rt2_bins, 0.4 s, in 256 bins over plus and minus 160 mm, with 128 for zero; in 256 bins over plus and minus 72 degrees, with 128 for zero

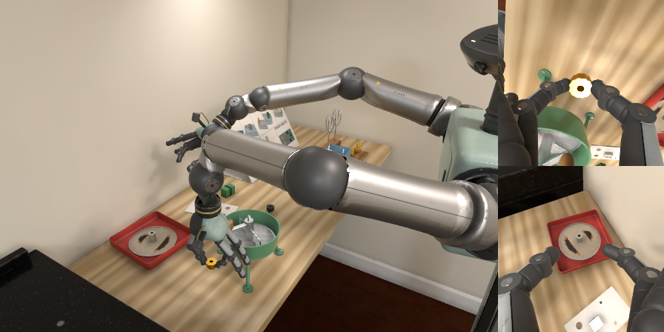R 832 47 237, 43 69 -58, 86 -51 4, 50, tips 0 -35 145, 23 102 129, 0 33 146, -23 103 129. L 621 295 126, 1 1 -100, 99 13 1, 20, tips 0 19 145, 23 -87 141, 0 -18 146, -23 -84 142. Camera 250 918 771, 35 -81 -47, -92 -39 -1

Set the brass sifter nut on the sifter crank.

0 128 128 128 128 128 128 154 128 128 128 128 128 128 128 128 128 128 128 128 92 98 183 128 128 162 245 128 128 128 128 134 130 128 128 128 128 130 129
